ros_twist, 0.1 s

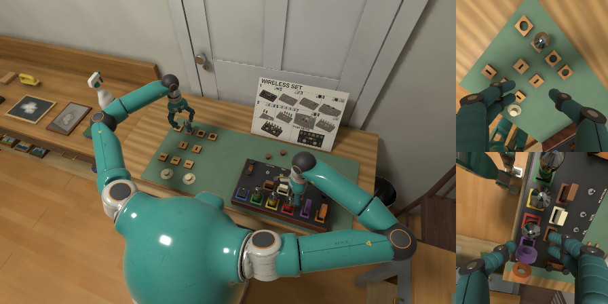R 321 -272 200, 2 0 -100, 95 32 2, 50, tips 0 -34 146, 12 34 146, -12 33 147. L 522 306 200, -1 -1 -100, 68 -73 0, 52, tips 0 36 146, 12 -34 147, -12 -34 147. Base. Camera -133 -262 1118, 50 27 -82, 36 -93 -8

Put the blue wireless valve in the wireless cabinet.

right_twist: {linear: {x: 0.033, y: -0.085, z: 0.024}, angular: {x: 0.01, y: 0.08, z: -1.26}}
right_gripper: {position: 0.050}
right_thumb: {thumb_x: 0.000, thumb_y: 0.000, thumb_z: 0.000}
right_index: {index_x: 0.000, index_y: 0.000, index_z: 0.000}
right_middle: {middle_x: 0.000, middle_y: 0.000, middle_z: 0.000}
left_twist: {linear: {x: 0.156, y: 0.085, z: -0.062}, angular: {x: -0.07, y: 0.04, z: 1.64}}
left_gripper: {position: 0.052}
left_thumb: {thumb_x: 0.000, thumb_y: 0.000, thumb_z: 0.000}
left_index: {index_x: 0.000, index_y: 0.000, index_z: 0.000}
left_middle: {middle_x: 0.000, middle_y: 0.000, middle_z: 0.000}
cmd_vel: {linear: {x: 0.000, y: 0.000}, angular: {z: 0.00}}
